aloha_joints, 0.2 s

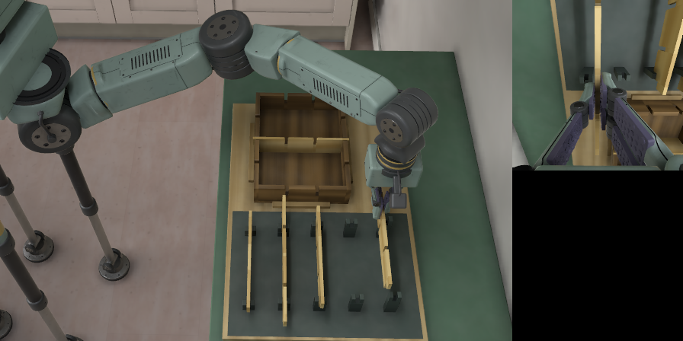R joints -35 106 85 63 78 101 45, 853 29 133, 0 1 -100, -96 -27 -1, 4. Torso joints 565. Camera 821 -640 1147, -16 55 -82, 96 29 0
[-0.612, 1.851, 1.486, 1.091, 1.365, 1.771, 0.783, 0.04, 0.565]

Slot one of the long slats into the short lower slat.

[-0.780, 1.850, 1.449, 1.266, 1.336, 1.769, 0.768, 0.00, 0.565]
